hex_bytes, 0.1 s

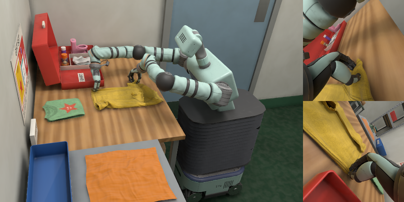R -258 874 1429, -18 98 -5, 27 0 -96, 0, tips 13 36 103, 18 47 105, 3 47 104. L -35 878 1551, 0 100 -1, 80 0 -60, 20, tips 13 -26 102, 17 -57 104, 3 -60 104. Base. Camera 1671, 4 55 84, 100 -7 0

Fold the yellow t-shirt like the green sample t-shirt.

800800800800800800FFF800800800800800800800800800800800800800800800DF48008008007F981D7F78008117FE800800800
